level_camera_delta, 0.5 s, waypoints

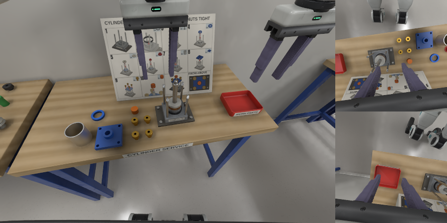R 290 241 338, 0 100 0, -98 0 -18, 63. L -26 225 330, 0 100 -1, -98 -1 -19, 63. Base. Head 0 50. Camera 424, 0 77 64, 100 0 0

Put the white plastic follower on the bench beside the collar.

R500500500500500500500 L551573509501500499500 B500500500
